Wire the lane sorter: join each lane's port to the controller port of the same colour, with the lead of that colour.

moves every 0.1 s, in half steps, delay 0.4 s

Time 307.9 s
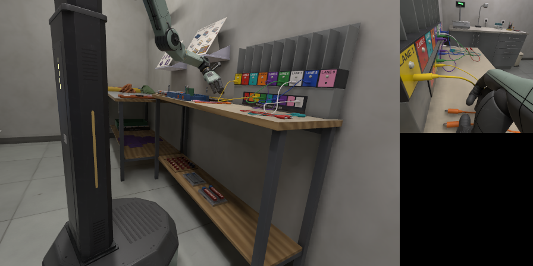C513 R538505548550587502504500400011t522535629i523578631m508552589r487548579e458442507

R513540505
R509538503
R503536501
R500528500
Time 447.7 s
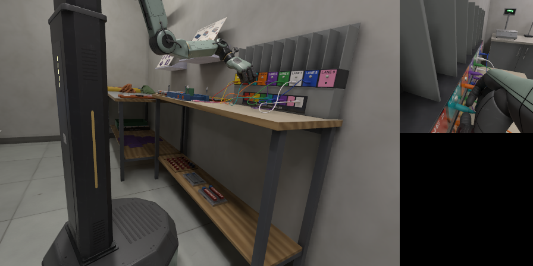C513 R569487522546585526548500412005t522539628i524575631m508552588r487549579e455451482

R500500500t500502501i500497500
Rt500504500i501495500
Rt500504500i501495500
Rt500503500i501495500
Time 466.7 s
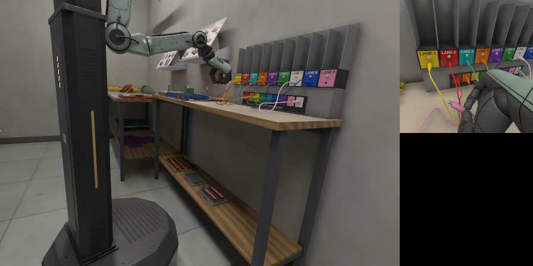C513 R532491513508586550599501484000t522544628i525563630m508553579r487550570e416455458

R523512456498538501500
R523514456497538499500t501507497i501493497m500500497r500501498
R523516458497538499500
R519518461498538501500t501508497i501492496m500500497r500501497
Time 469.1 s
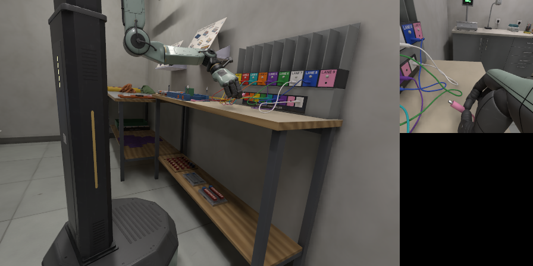C513 R547507474551586505510501400000t522545629i525563631m508553577r487551568e434456465

R514502452500536500500t501506497r500500499
R519500449500536500500i501494497m500501499
R524500446499530498500m500501499
R525500444497520499500t500505498i500495498r500501499
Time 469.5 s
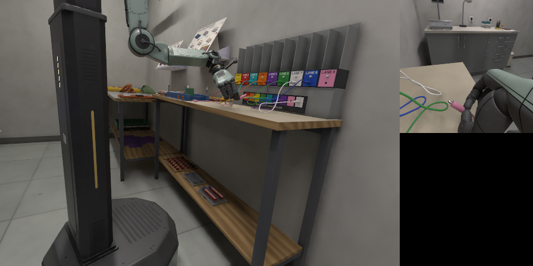C513 R546509464552585491482500402000t522545629i525563631m508553578r487551569e441455467

R528500445498512501500t501506497i501495497
R531500445t501507497i501494496
R533500442500502500500i501493496
R533502442t501508496i501492496
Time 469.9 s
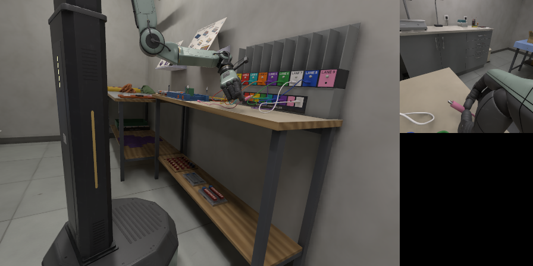C513 R551509451549585479459501409000t522545629i526563631m508554576r487551568e451453469

R534500443t502509495i502492495
R532502444
R535502448499494498500
R537502451500486500500t501509496
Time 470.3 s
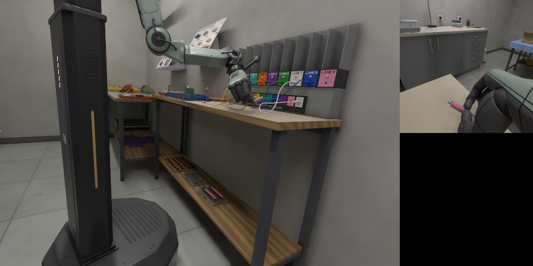C513 R558509438547585477455500411000t522545629i525563631m508554576r487552567e458452467

R539500454500476500500
R540502459500468500500
R538504467498464501500
R538504474498462501500
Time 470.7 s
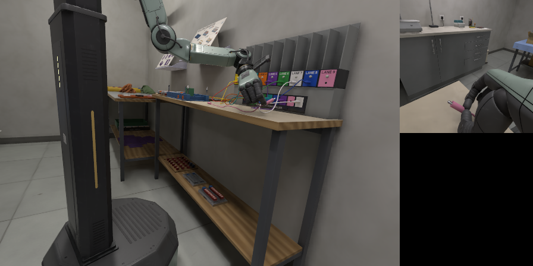C513 R565510426548585478458500409000t522545629i527563631m508554576r487552567e463450464

R538504484501462502500
R540504492501462502500
R542504501498464501500
R542504508498464501500
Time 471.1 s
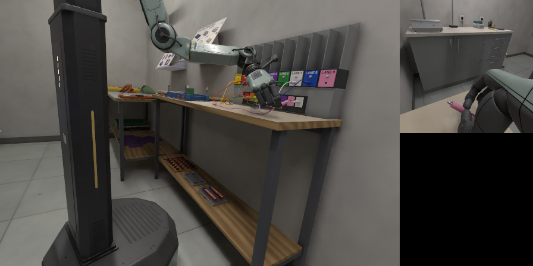C513 R575511418550586490481500402000t522545629i527563631m508554576r487552567e463450460

R539504515500464500500
R534504518502468499500
R519504514501480497500
R507500507499492498500
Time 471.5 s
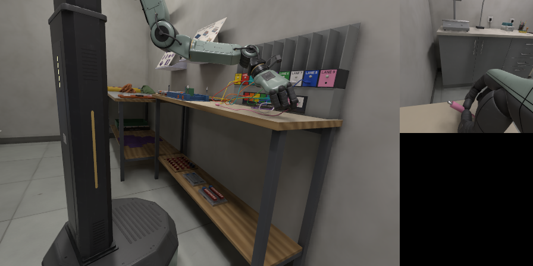C513 R584512417549587504509500400000t522545629i527563631m508554576r487552567e466449457

Rt501508496i500493496
Rt500505497i499495497
Rt500504498i499496498
Rm500500501r500499501
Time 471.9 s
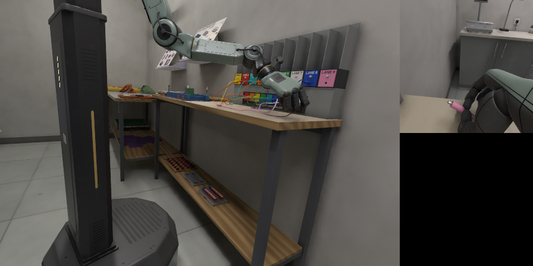C513 R590513420548587514527500404000t522545629i527563631m508554576r487552567e467448455

R500500500t501505498
Rm500499501
R501502502499500503500
R502508503497498514500
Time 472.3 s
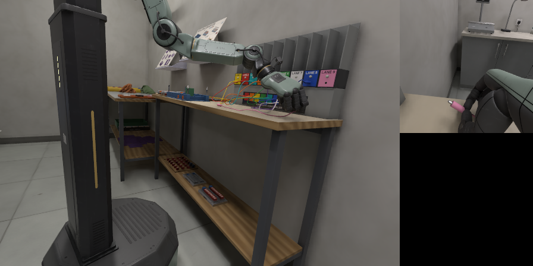C513 R590513420548587514528500404000t522545629i525563631m508554576r487552567e467448456

R504514507493494522500
R504514507493494522500
R502512506495496518500
R502510506496498515500
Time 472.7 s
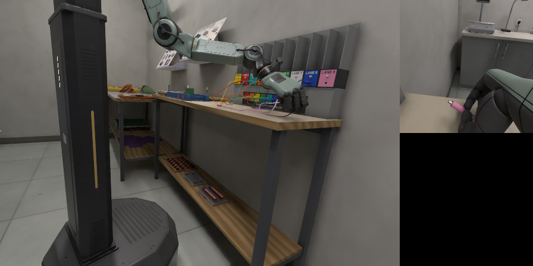C513 R590514420544589513528500404000t522545629i525563631m508553577r487551568e469447455

R501508504495498513500
R502508503495498511500
R502506503498498508500
hold
